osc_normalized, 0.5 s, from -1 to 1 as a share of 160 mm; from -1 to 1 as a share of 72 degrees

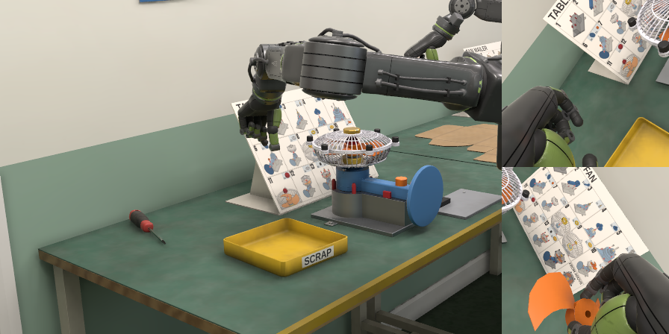R 526 -324 272, -1 0 -100, 85 52 -1, 16, tips 15 24 124, 15 67 125, 7 45 62, -10 42 56, -22 42 51. L 530 275 215, 1 -1 -100, -87 49 -1, 22, tips 16 -21 106, 16 -73 108, 6 -44 74, -10 -40 66, -21 -39 59. Base. Camera -454 1348 557, 67 -70 -25, -73 -68 -5

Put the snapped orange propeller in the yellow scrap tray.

[0.011, -0.028, -0.014, 0.003, 0.001, 0.000, 0.98, 0.000, 0.000, 0.000, 0.000, 0.000, 0.000, 0.000, 0.000, 0.000, 0.000, 0.000, 0.000, 0.000, 0.000, 0.000, 0.011, -0.026, 0.001, 0.003, 0.001, 0.000, 0.53, 0.000, 0.000, 0.000, 0.000, 0.000, 0.000, 0.000, 0.000, 0.000, 0.000, 0.000, 0.000, 0.000, 0.000, 0.000, -0.053, 0.099, 0.032]
